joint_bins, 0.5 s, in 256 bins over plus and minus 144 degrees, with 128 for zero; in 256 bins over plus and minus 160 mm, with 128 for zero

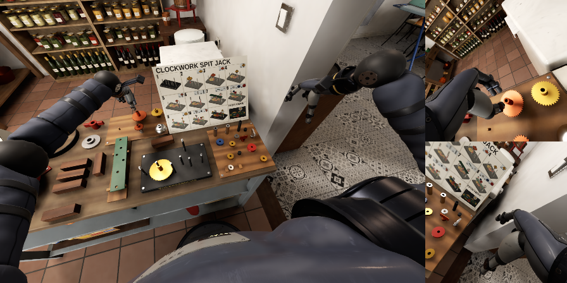R joints -20 70 40 126 70 -82 22, 416 -426 1043, 0 0 -100, 100 0 0, 96, tips 15 -12 123, 24 105 124, 6 106 125, -10 41 66, -22 39 60. L joints 75 23 -76 56 47 -60 47, 758 189 925, 3 1 -100, -99 -14 -3, 20, tips 15 -29 125, 24 -64 125, 6 -65 125, -10 -40 66, -21 -39 60. Torso joints 704. Base. Camera 119 -22 1404, 55 -16 -82, -28 -96 0

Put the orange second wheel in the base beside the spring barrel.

128 128 128 128 128 128 128 255 128 128 128 128 128 128 128 128 128 128 128 128 128 128 128 128 128 127 128 129 128 128 56 128 128 128 128 128 128 128 128 128 128 128 128 128 128 128 128 128 128 128
